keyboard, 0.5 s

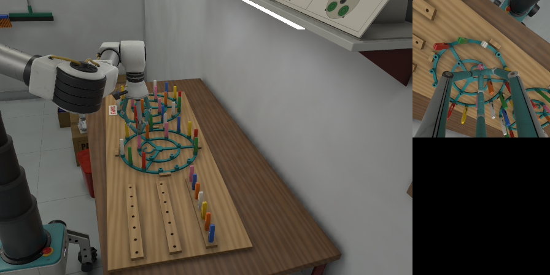R -201 667 1052, 1 100 0, -31 0 95, 0, tips 0 -7 199, 6 1 197, -5 1 197. Base. Camera 769, 4 54 84, 100 -7 0

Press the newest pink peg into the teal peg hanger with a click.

> d2 r27 s2 thumb 0 -6 1 index 3 0 0 middle -2 0 0 B -1 0 0.0
